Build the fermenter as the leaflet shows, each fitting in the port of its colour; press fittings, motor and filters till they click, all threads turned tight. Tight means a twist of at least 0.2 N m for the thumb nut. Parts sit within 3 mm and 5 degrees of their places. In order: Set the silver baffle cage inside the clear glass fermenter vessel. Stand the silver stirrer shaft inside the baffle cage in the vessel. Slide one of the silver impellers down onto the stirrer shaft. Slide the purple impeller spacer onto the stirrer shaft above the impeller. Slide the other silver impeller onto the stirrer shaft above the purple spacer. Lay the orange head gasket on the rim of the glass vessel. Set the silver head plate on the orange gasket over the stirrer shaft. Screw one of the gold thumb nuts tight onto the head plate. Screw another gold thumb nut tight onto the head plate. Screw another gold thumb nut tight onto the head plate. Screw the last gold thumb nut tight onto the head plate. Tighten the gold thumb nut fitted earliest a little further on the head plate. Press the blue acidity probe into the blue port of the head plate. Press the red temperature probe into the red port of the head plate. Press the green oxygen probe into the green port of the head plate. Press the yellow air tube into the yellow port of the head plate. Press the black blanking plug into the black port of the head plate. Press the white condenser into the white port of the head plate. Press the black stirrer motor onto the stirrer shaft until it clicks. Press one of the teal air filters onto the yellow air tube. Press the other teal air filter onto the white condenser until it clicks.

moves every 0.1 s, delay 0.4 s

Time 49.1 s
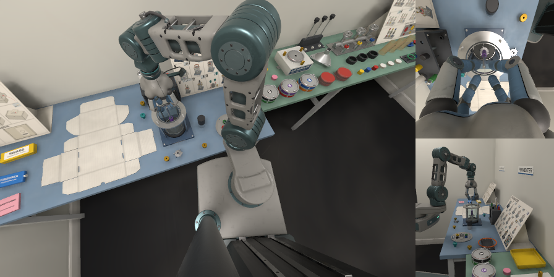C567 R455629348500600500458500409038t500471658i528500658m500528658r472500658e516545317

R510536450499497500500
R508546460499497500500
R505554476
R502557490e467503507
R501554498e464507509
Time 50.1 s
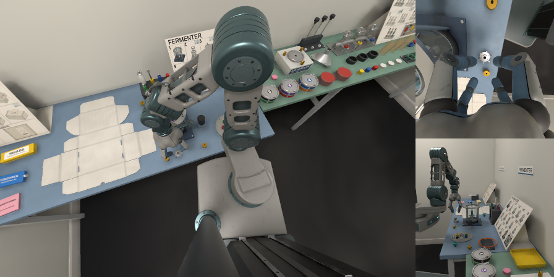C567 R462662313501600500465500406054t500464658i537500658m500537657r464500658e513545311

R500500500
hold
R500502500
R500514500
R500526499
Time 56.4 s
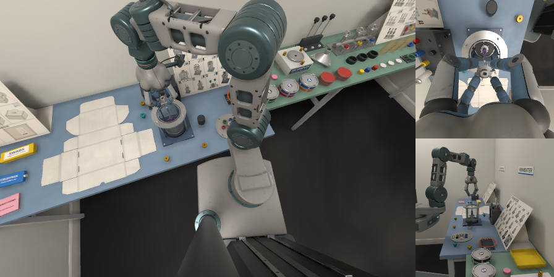C567 R455622349500600500458500409044t500469657i530500657m500532657r473500656e519545318

R501523500
R500519500501500500500
R500514500
R500507500
hold
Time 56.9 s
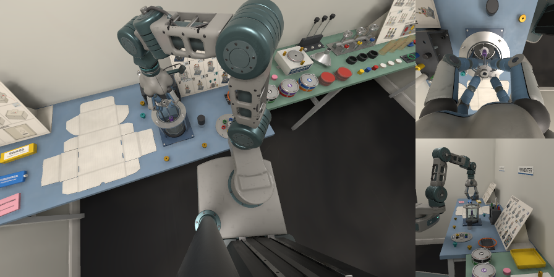C567 R455630349500600500458500409044t500469657i530500657m500532657r473500656e518545319

hold
R500510500
R500521500
R500526500
R500525500
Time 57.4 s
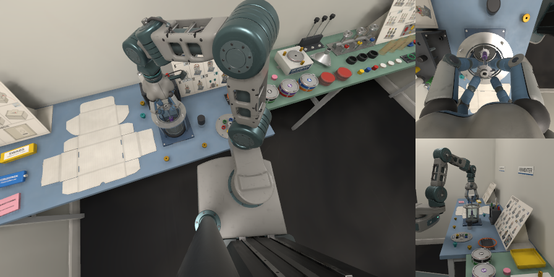C567 R455635349500600501458500409044t500469657i530500657m500532657r473500656e516546320

R500522500
R500518500
R500510500
hold
hold
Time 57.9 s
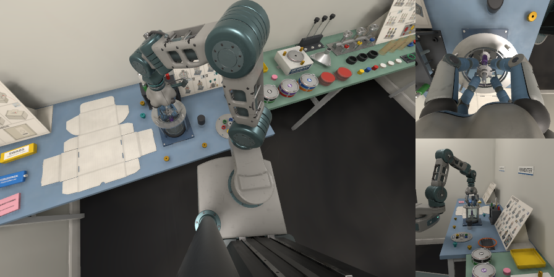C567 R455646349500600500458500409044t500469657i530500657m500532657r473500656e513547322

hold
hold
Rt500502499m500497499r499500500
Rt500499500m500499500r501500500
Rt500498500i502500500m500502500r498500500
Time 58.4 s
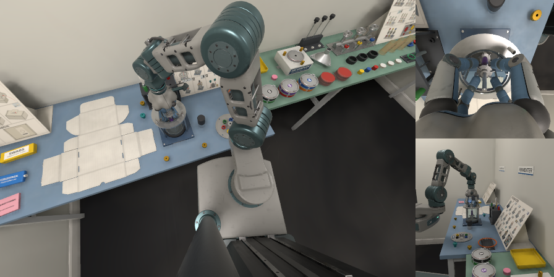C567 R455649349500600501458500409044t500469657i530500657m500532657r473500656e511548323

Rt500498500i503500500m500503500r497500500
hold
Rm500501500
R500492500t500498500m500501500
R500477500
R500465500i501500500m500499500r498500501
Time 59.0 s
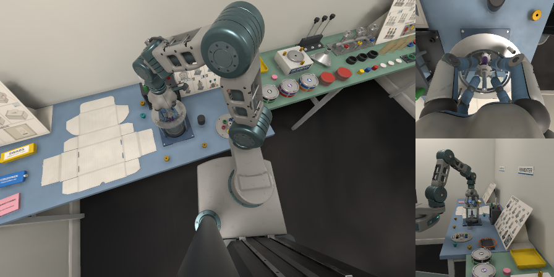C567 R455649349500600501458500409047t500468657i531500657m500534657r472500656e511548323

R500461499m500499500r497500501
R500470500i502500500
R500485500r497500501
hold
hold
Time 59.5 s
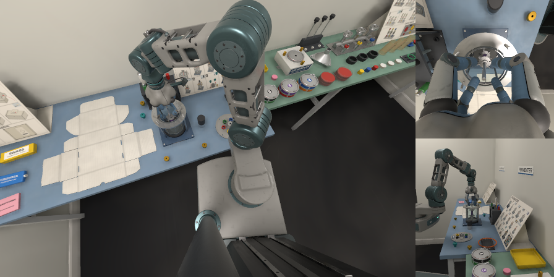C567 R455641349500600501458500409050t500466657i533500657m500535657r470500656e514547321

hold
R507487504t500487500i513500500m500513500r487500500
R516476509t500476500i524500500m500525500r475500500
R531480519t500467500i534500500m500534500r466500500
R544493527499500500500t500467500i534500500m500535500r465500500
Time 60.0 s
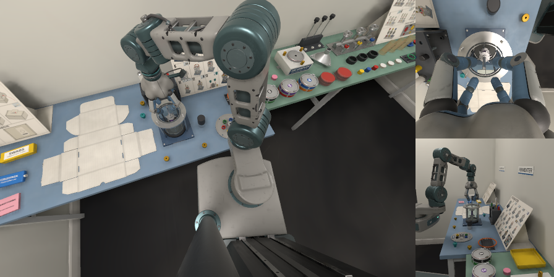C567 R455633349500600501458500409050t500466657i535500657m500534657r466500657e517546319

R551506531i524500500
R553513532
R552516531
R551517531
R552517531
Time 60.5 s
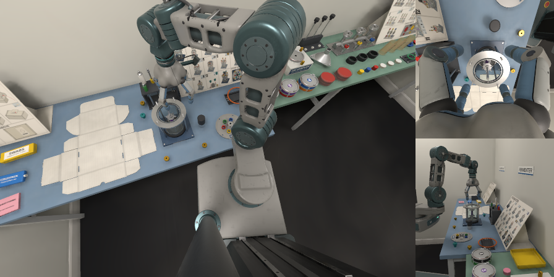C567 R469626358499600500458500409126t500427658i571500658m500571658r429500658e526544319

R552517531
R551517531
R551517531
R551517531
R552517531
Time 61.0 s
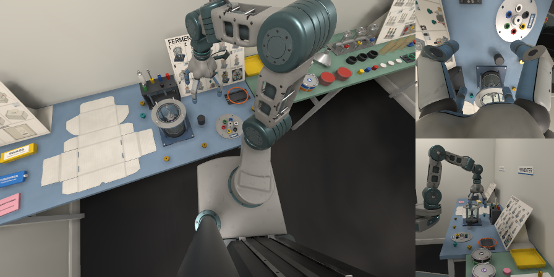C567 R496635375499600500458499409140t500421658i579500658m500579658r421500658e538545322

R551519530
R549522530
R544529527501501499500
R538536522
R526539515
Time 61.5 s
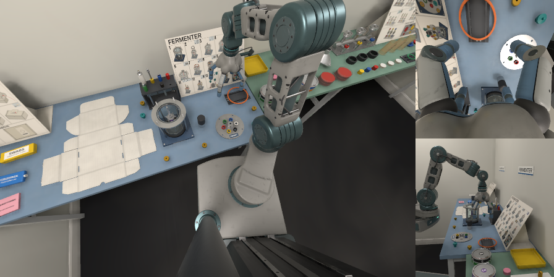C567 R523644392499600499458499409140t500421658i579500658m500579658r421500658e545547331

R515539509
R505534504
R501526501
R500514500
hold
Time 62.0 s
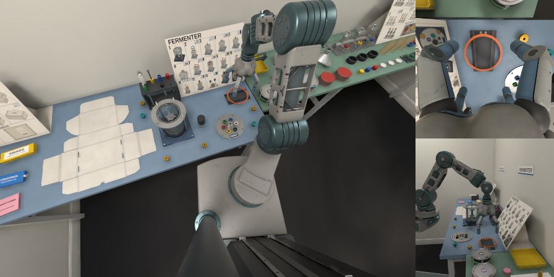C567 R543662404500600499458499409140t500421658i579500658m500579658r421500658e552555344

hold
hold
R499514501
R499528501
R499531501
R500524500
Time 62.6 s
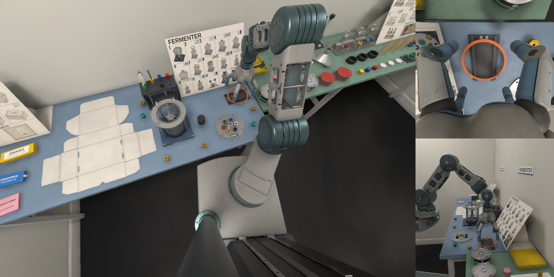C567 R544671404500600500457500410140t500421658i579500658m500579658r421500658e552559350

R500514500
hold
R500500500
hold
hold
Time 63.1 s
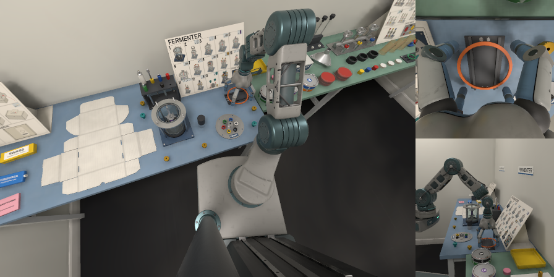C567 R543682405500600500457500410140t500421658i579500658m500579658r421500658e551565356

hold
Rt500512500i489500500m500489500r511500500
Rr512500500
Rt500511500i489500500m500489500r511500500
Ri496500500m500496500r504500500
Rt500502500
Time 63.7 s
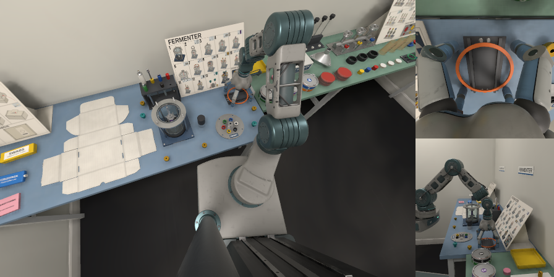C567 R543683405500600500457500410139t500421658i579500658m500579658r421500658e550565356

Rt500504500i494500500m500493500r507500500
R500491500
R500475500
R499459499500501500500m500494501r506500501
R496450497499504500500
R489448494499507500500
R482450490500509500500
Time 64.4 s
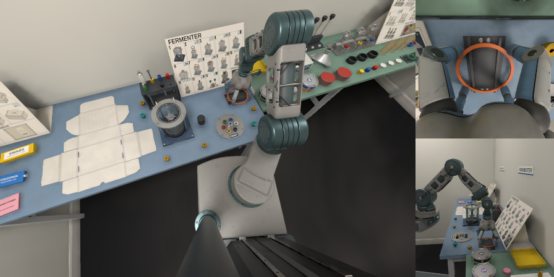C567 R543682405500600500457500410121t500431657i570500657m500571657r430500657e551564356

R473456484500510500500e495483472
R466464480499510500500
R461472476499510500500
R456478474499510500500
R454482472499510500500
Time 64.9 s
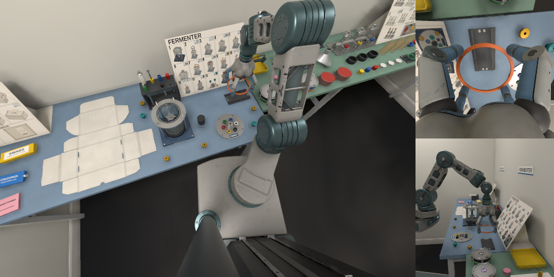C567 R539658402500600501449501414121t500431657i570500657m500571658r430500658e550553342

R454484472499510501500
R454485473499510501500
R454484473500510500500
R455484473500510500500
R455484472499510500500
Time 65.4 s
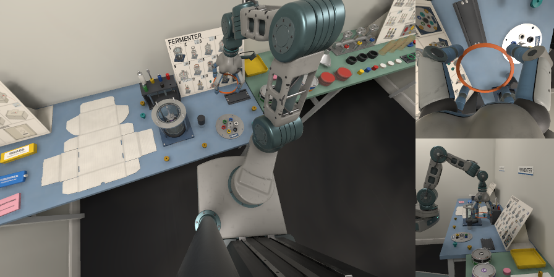C567 R519643389501600500434501425121t500431657i570500657m500571658r430500658e545547330

R455485473499510500500
R454485473499510500500
R454484472500510500500
R455484472500510501500
R455486473500509501500
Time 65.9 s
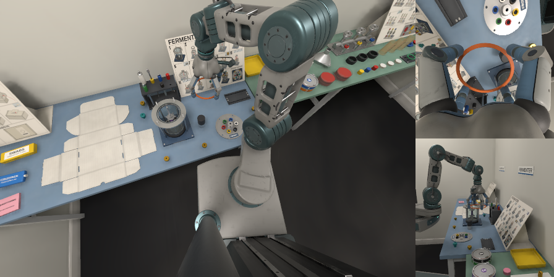C567 R495635374500600500421500439121t500431657i570500657m500571658r430500658e537545322

R454489473499508500500
R457497474499509500500
R463509477500509500500
R475518484500507501500
R487523492500504501500
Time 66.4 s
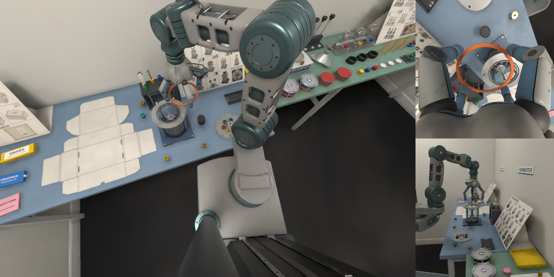C567 R471627360500600501411500454121t500431657i570500657m500571658r430500658e527544318

R497519498
R500509500
hold
hold
hold
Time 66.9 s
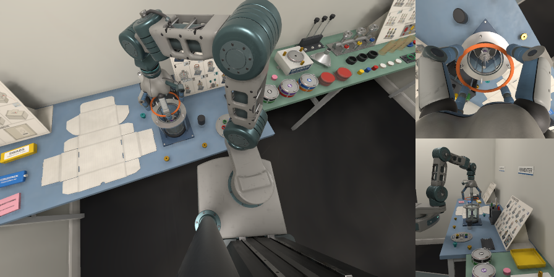C567 R455632349500600500406500466121t500431657i570500657m500571658r430500658e516545318

R501512501
R501523501
R501525500
R501519500
R500510500
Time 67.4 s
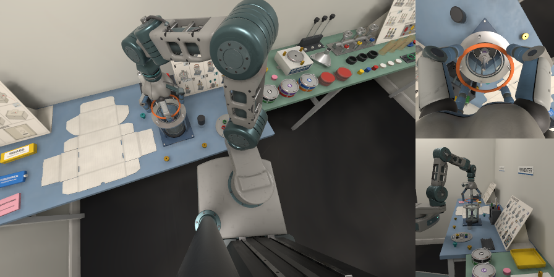C567 R454635349500600500406500466121t500431657i570500657m500571658r430500658e515545319

hold
hold
hold
hold
Rt500503500i495500500m500495500r504500500
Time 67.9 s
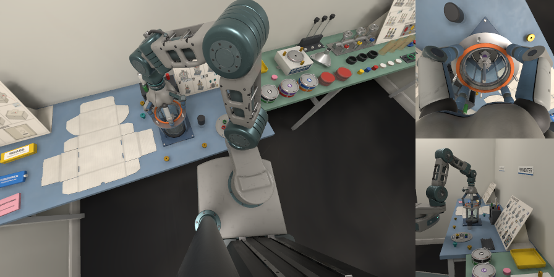C567 R455644349500600500406500466121t500431657i570500657m500571658r430500658e512546321

Rt500501500i499500500m500498500r501500500
Rt500499500i501500500m500501500r499500500
Rt500497500i503500500m500503500r497500500
Rt500495500i505500500m500505500r495500500
Rt500492500i507500500m500507500r493500500
Rt500495500i505500500m500503500r496500500
hold
R500498500
R501489500
R501480500
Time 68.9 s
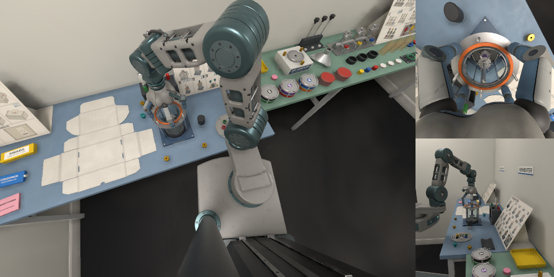C567 R455644349500600500406500466131t500425657i575500657m500576658r425500658e512546321

R500474500
R499474500
R500484500
hold
hold
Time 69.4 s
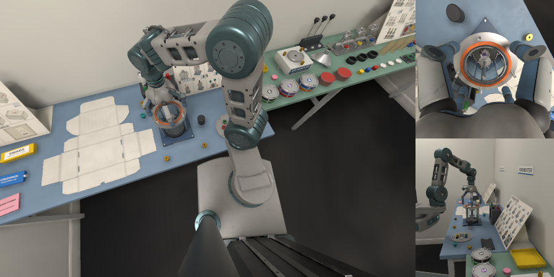C567 R455640349500600500406500466135t500423657i577500657m500577658r423500658e514546320

hold
R507487500t500512500i488500500m500489500r511500500
R518475501
R537479502t500512500i488500500m500489500r511500500
R552493503t500512500i488500500m500489500r511500500
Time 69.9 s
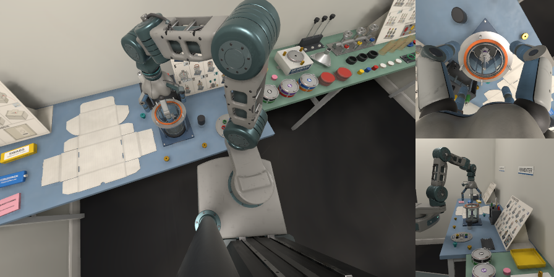C567 R455633350500600500406500466135t500423657i577500657m500577658r423500658e516545318

R560506503t500512500i488500500m500489500r511500500
R561513503t500512500i488500500m500489500r511500500
R561516503499500499500t500512500i488500500m500488500r511500500
R561517503t500512500i488500500m500488500r512500500
R561517503t500512500i488500500m500488500r512500500
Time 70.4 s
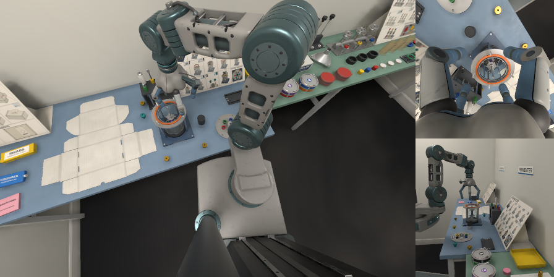C567 R472626351499600500406499466103t500441657i561500657m500562658r438500658e529543314

R560518502t500512500i488500500m500487500r513500500
R557523502t500512500i488500500m500487500r513500500e527501488
R553529503t500507500i488500500m500487500r513500500e523499497
R545538502t500505500i495500500m500494500r506500500e514497508
R535545501t500503500i495500500m500494500r507500500e505498518
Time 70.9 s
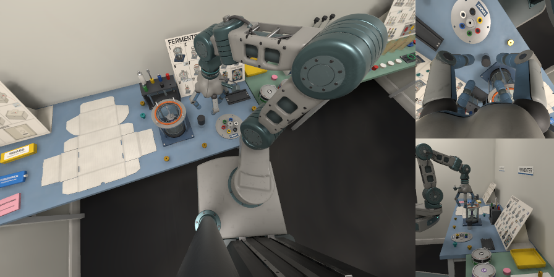C567 R504635353500600500406499466066t500460658i544500658m500545658r455500658e550544306

R521546501t500503499i496500499m500496498r505500498e496501524
R511542501t500505498i493500497m500492497r508500497e491505526
R504534500t500502499i498500499m500497499r503500499e490507523
R501526500t500503500i495500499m500495499r505500499e492507517
R500514500t500502500e495504509
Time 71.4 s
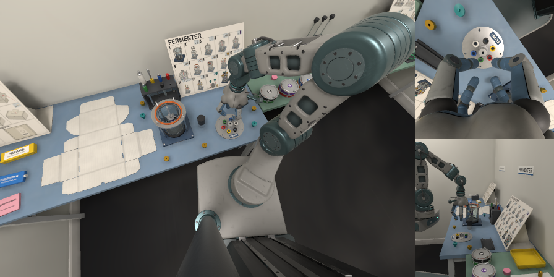C567 R528654354500600499406500466042t500471658i532500658m500531658r469500658e559543307

Rm500497499
R500500500t500497501i503500502m500504502r496500502
Rm500504502
R500502500
R500514500
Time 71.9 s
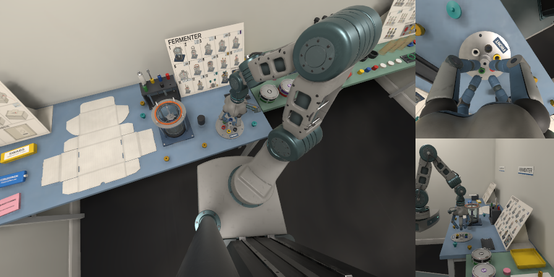C567 R529668354500600499406500466031t500475656i525500656m500525656r476500656e555546318

R501527500i501500500r499500500e490514518
R500530500e490515517
R501525499e491513514
R500515499
hold
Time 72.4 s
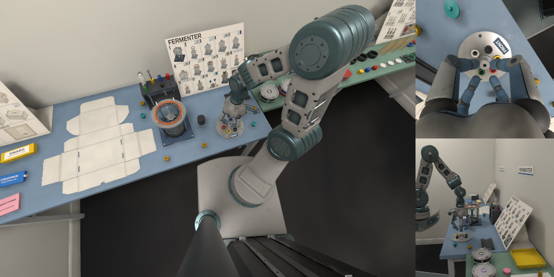C567 R529672354500600499406500466037t500472657i528500658m500528657r472500658e554547320

hold
hold
Rt500506500i494500500m500494500r506500500
Rt500512500i488500500m500488500r512500500
Rt500512500i488500500m500488500r512500500
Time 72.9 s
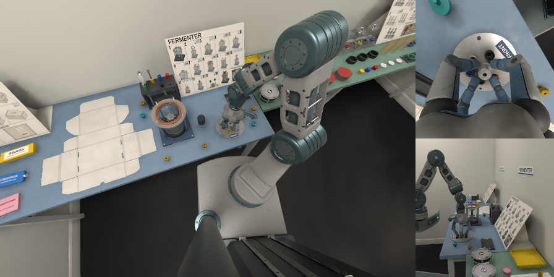C567 R530681354500600500406500466037t500472657i529500658m500528657r471500658e550552326

Rt500501499i496500498m500496498r504500498
Rt500509493i485500490m500482489r517500489
Rt500518488i472500481m500469479r530500480
R500497500t500521487i468500478m500465476r534500477
R500483500t500515492i476500486m500473484r527500484
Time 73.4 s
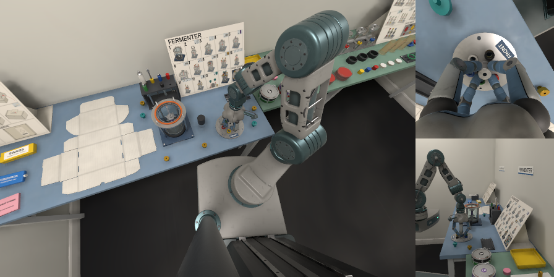C567 R530680354500600500406500466026t500479659i522500659m500523660r477500660e550552326

R499466501t500514493i478500487m500474485r526500485
R499453501t500516491i475500484m500470481r529500482
R499444500t500518489i472500481m500467478r532500479
R497442500500499500500t500519489i470500480m500466477r534500478
R492445500
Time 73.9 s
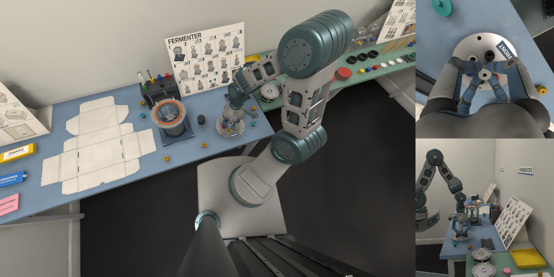C567 R530677353500600499406500466024t500480656i520500656m500522657r478500657e551551324

R484450500i471500481
R477453500
R468459499
R462466498
R456473498
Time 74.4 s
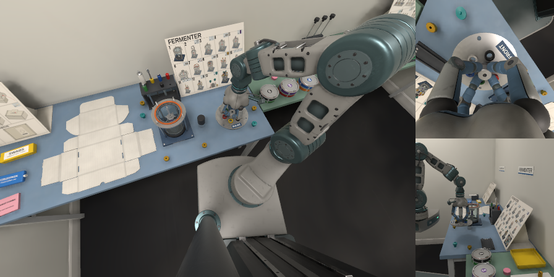C567 R527650353500600500406500466023t500480655i520500656m500522657r478500657e562544308

R454478498m499465476r534501477
R453481497
R452482497
R452483497
R452483498
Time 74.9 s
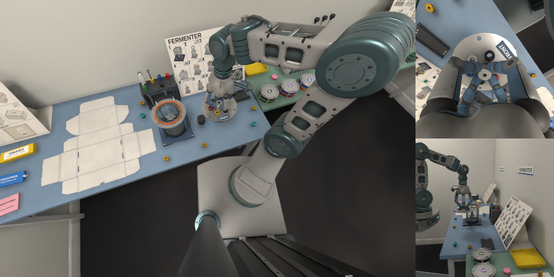C567 R509633352501600500406500466023t500480655i520500656m500522657r478500657e560543307

R453483498t500518490i471501481m499465476r534501477
R453482497501499501500i471501481m499465476r534501477
R453484497i471501481m499465476r534501477
R452486497i471501482m498465476r534501477
R455493497i471501482m498465476r534501477
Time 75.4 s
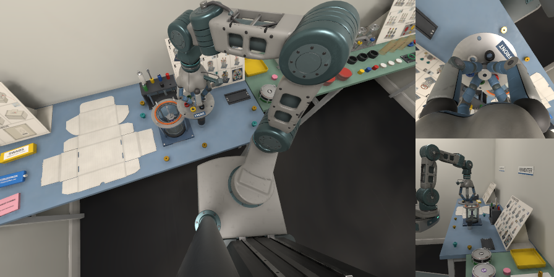C567 R484626351501600499406500466023t500480655i520500656m500522657r478500657e546544314

R460501497i471501482m498465476r534501477
R476511498i471501482m498465476r534501477
R490516499i471501482m498465476r534501477e490507505
R500511500i471501482m498465476r534501477
R502502500i471501482m498465476r534501477
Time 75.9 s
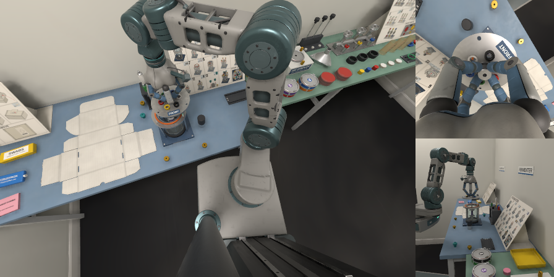C567 R459621349501600500406500465023t500480655i520500656m500522657r478500657e527546320

Ri471501482m498465476r534501477
Ri471501482m498465476r534501477
Ri471501482m498465476r534501477
Ri472501482m498465476r534501477
Rt499517491i472501482m498465476r535501477
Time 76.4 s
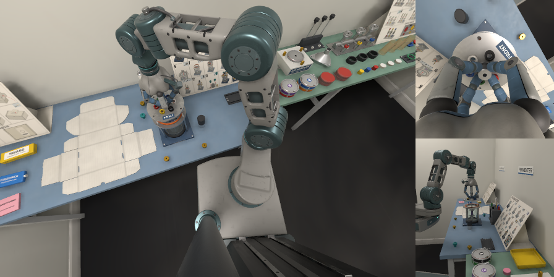C567 R455628349500600500406500465023t500480655i520500656m500522657r478500657e520550322

R501496499i472501482m498465476r535501477
Ri472502482m498465476r535501477
Ri472502482m497465475r535501476
R500496500i472502482m497465475r535502476
Ri472502482m497465475r535502476
R501500500500499500500i472502482m497465475r535502476
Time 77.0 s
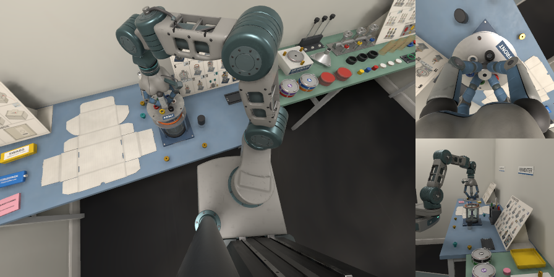C567 R455627349500600500406500465023t500480655i520500656m500522657r478500657e521550322

R501507501i472502482m497465475r535502476
R501511501500499500500i472502483m497465476r535502476
R500511500500499500500t499517491i472502483m497465476r535502476
R500507499t499517491i472502483m497465476r535502476
Ri472502482m497465475r535502475
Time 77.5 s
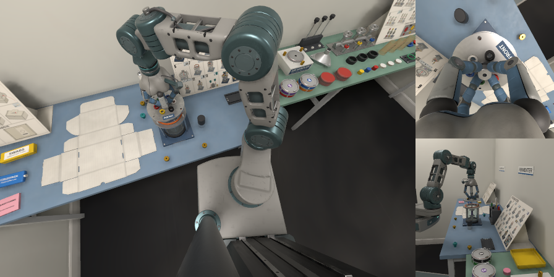C567 R455628349500600500407500464023t500480656i520500656m500522657r478500657e521550322

R501497499i472502482m497464475r535502475
Ri472502482m497464475r535502475
Rt499517491i472502483m497464475r535502476
R500498500t499517491i472502483m497464475r535502476
R500500500t499517491i472502483m497464475r535502476
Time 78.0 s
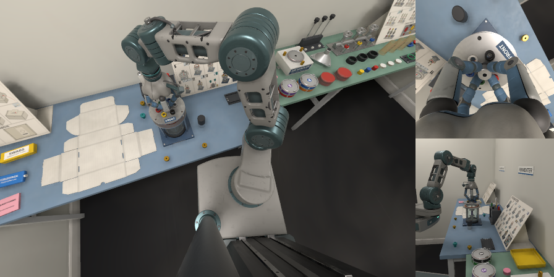C567 R455634349500600500407500463023t500480656i520500656m500522657r478500657e519550323

R501502499t499517491i472502483m497464475r535502476
R501502499t499517491i472502483m497464475r535502476
R500502499t499517491i472502483m497464475r535502476
R500502499t499517491i472502483m497464475r535502476
R500502499t499517491i472502483m497464475r535502476
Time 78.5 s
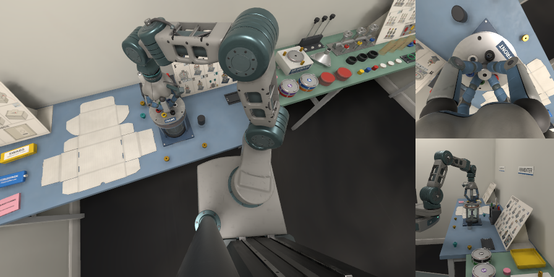C567 R455635349500600500407500463023t500480656i520500656m500522657r478500657e519551323

R501502500t499517491i472502483m497464475r535502476
R501502500t499517491i472502483m497464475r535502475
R501502500t499517491i472502482m497464474r535502475
R500502499t499517491i472502483m497464474r535502475
R500502499t499517491i473502483m497464474r535502476
